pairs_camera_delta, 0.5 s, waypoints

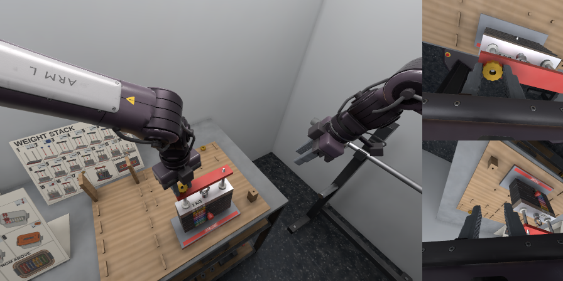R 261 44 535, -35 52 78, -43 65 -63, 34. L -81 133 516, 0 72 70, 76 -46 47, 30. Base. Camera 761, 0 -72 -70

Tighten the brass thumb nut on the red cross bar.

R: position x=+0 y=+0 z=+0 | L: position x=-1 y=-1 z=+0 rotation rx=+0.4 ry=+10.5 rz=+10.4 grip=+15 | base forward=+0 left=+0 turn_left=+0.0
